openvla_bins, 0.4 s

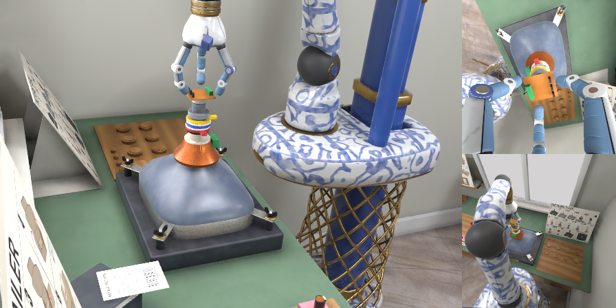R -61 -145 1118, -7 89 45, -91 -25 34, 65, tips 0 -40 147, 35 20 147, -35 20 146. Base. Camera 711, 8 -89 -46

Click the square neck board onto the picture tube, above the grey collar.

132 98 88 128 128 128 117 128 128 128 128 128 128 128 128 128 128 128 128
